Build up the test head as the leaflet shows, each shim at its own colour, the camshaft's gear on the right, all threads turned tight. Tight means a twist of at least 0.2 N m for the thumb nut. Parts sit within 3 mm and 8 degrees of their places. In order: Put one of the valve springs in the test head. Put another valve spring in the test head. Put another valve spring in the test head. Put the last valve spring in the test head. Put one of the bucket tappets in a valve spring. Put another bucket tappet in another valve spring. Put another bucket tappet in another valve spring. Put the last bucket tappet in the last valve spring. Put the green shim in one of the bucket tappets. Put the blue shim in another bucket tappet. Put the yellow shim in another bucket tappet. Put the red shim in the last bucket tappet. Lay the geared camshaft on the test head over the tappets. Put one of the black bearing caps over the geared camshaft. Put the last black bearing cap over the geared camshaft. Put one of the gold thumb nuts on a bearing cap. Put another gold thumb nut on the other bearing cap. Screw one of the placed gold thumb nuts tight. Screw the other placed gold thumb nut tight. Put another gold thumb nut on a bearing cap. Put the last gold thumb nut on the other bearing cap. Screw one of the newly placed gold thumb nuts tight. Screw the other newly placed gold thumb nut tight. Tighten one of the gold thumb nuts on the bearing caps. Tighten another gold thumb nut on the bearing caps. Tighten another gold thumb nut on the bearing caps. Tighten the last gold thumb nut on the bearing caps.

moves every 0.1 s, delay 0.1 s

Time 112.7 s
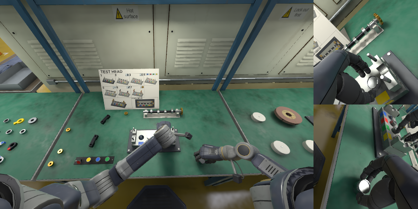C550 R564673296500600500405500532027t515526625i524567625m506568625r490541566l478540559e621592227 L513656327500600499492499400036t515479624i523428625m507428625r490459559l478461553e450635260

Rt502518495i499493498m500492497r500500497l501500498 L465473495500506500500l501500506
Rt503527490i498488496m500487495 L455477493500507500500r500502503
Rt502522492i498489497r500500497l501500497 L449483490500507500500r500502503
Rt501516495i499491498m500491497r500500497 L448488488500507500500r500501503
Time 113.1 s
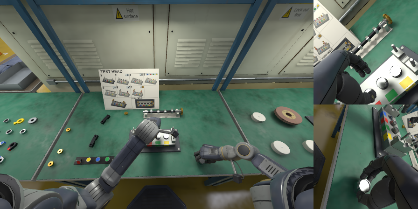C550 R564673296500600500405500532023t516529623i523567625m506567625r490541563l479540557e621592227 L495646324500600499483499402036t515479624i523428625m507428625r490461563l479461559e446637250

Rl500500498 L448492487500507501500l500500501
Rr500500497l500500498 L448494486500507501500r500499502
R499497499t500516495l500501498 L449497484500507500500
R499495499 L449499482500507500500
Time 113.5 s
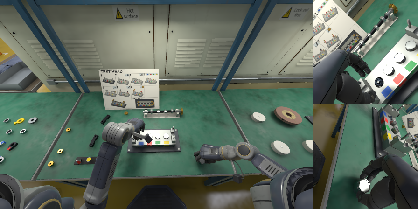C550 R564673296500600500405500532023t516529624i524567625m506567625r490540559l479540554e621592228 L473643318501600500473500404036t515479624i523428625m507428625r490460565l479461560e448637234

R499487499500502500500m499490496r500501497l500501498e506486504 L449501480500507501500
R498478500500504500500e511474506 L449503479500507501500
R492470502500508500500e510473504 L450506478500507500500
R484465505500511500500t501517494r499501499l500501499 L452508477500508500500
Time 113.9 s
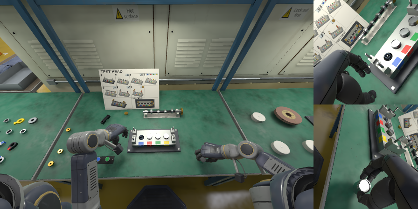C550 R563664297500600500407500538023t515529624i524567625m506567625r490541557l478541552e625583229 L451645310501600500463500407036t515479624i523428625m507428625r490460566l479461560e455636225

R474466508500513500500t502520493i498490497m500489496l500501499 L454510477500507501500
R466471511500515500500t502523492i498488496m500487495r500502499 L459513479500507501500
R459477514500516500500t502524492e497520523 L470515484499505500500
R454483515500516500500e489543525 L482515490499504500500
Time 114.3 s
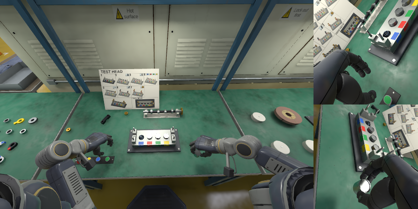C550 R549652301500600500417500556023t515529624i524566625m506567625r490543556l478542551e626583236 L435650301501600500455500411036t515479624i523428625m507428625r490460566l479461560e459636227

R453488517500517500500t502524491e479557529 L492509495
R453491518500517500500e470562533
R453494517501517500500 L499500499
R453497517501517500500
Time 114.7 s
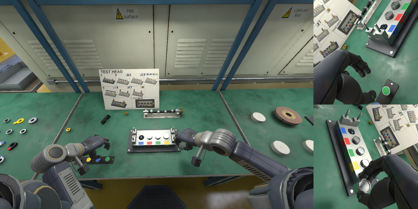C550 R531648308500600500431500572022t515529623i524566625m506567625r490543556l478542551e618602247 L433652300500600499453500412036t515479624i523428625m507428625r490460566l479461560e460635227

R452499518501517500500
R452501517501516500500
R455503515500515500500
R459504514500514500500e448520524
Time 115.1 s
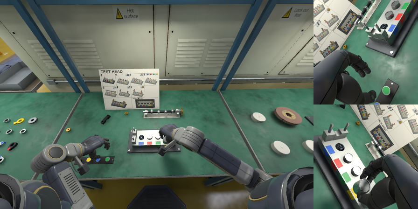C550 R511648315500600500451500587022t515529623i524566625m506567625r490543556l478542551e594623261 L433652300500600499453499412036t515479624i523428625m507428625r490460566l479461560e460635226

R461506513501513500500e458508529
R460507514501513500500e464498537
R459507515501514500500e463493539
R458509515501514500500e460490536
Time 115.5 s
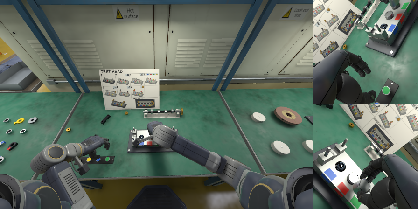C550 R494651322500600499470501595022t515529623i524566625m506567625r490543556l478542551e575628274 L433652300500600499453500412036t515479624i523428625m507428625r490460566l479461560e460636227

R461511513501513500500e462490528
R470510508501510501500e471492518
R482508504501506501500
R493504501500503501500
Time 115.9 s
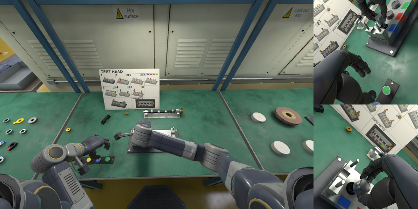C550 R479656326500600500487500599022t515529623i524566625m506567625r490543556l478542551e559624286 L433652300500600499453500412036t515479624i523428625m507428625r490460566l479461560e461635226

hold
hold
hold
hold
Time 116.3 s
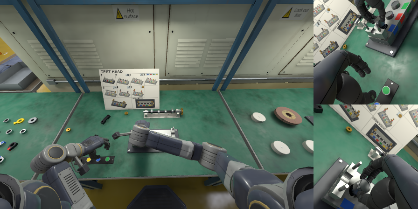C550 R478657327500600500489500599022t515529623i524566625m506567625r490543556l478542551e557624287 L433652300500600499453500412036t515479624i523428625m507428625r490460566l479461560e460635226

hold
Rt501523492 L501500499
R501500499 L502500499
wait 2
R501499499
hold
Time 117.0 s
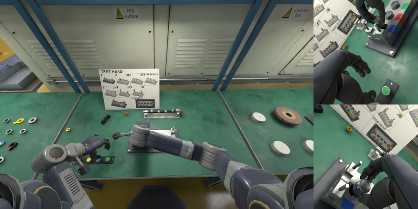C550 R478657327500600500489500599022t515529624i524566625m506567625r490543556l478542551e557624286 L433653300500600499453500412036t515479624i523428625m507428625r490460566l479461560e460635226

R501501499
R501503498
R501504498
R501505499
R501505499
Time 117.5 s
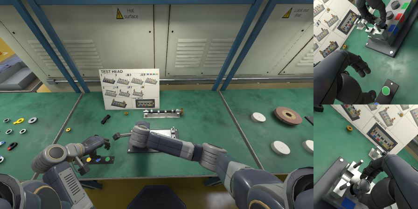C550 R478659327500600500489500599022t515529624i524566625m506567625r490543556l478542551e558625285 L433653300500600499453500412036t515479624i523428625m507428625r490460566l479461560e461635226

R501505499
R500505499
R500505499
R501505499
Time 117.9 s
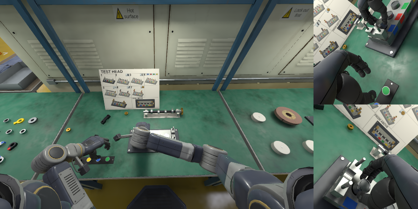C550 R478661327500600500489500599022t515529624i524566624m506566624r490543556l478542551e558625285 L433653300500600499453500412036t515479624i523428625m507428625r490460566l479461560e460635226

R501507499
R501509500
R501499500t501526491
hold
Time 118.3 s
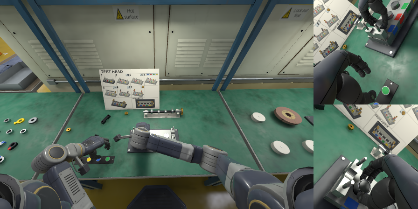C550 R478662327499600501488499599023t514527624i524565624m506565624r490543556l478542551e558625285 L433653300500600499453500412036t515479624i523428625m507428625r490460566l479461560e460635227

R501499500500500500500
hold
hold
hold
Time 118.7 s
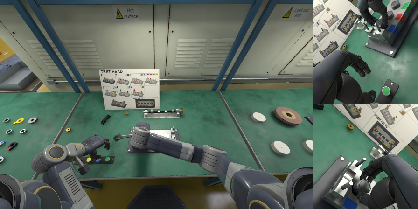C550 R478661327500600500489500599023t513528624i524565624m506566624r490543556l478542551e558625284 L433653300500600499453500412036t515479624i523428625m507428625r490460566l479461560e460635226

R500500499500499500500
hold
R499500499
R498500498t504525491
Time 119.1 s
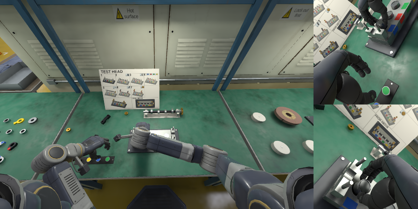C550 R478661327500600500488500599023t513528624i524565624m506566624r490543556l478542551e558625284 L433653300500600499453500412036t515479624i523428625m507428625r490460566l479461560e460635226

R499500496
R500500496
R502500496
R503500497
